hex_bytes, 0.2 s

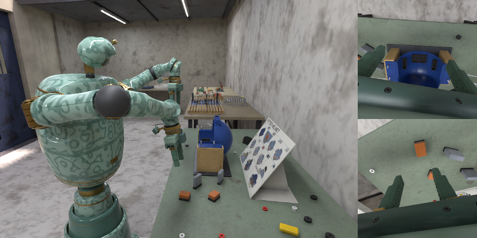R -7 378 763, 17 98 -5, 28 0 96, 52. L -24 212 1140, 0 100 0, 28 0 96, 110. Base. Camera 1327, 0 26 97, 100 2 0

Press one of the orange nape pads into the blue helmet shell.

7E0871A258197B87FB868800800800800800800000800800800
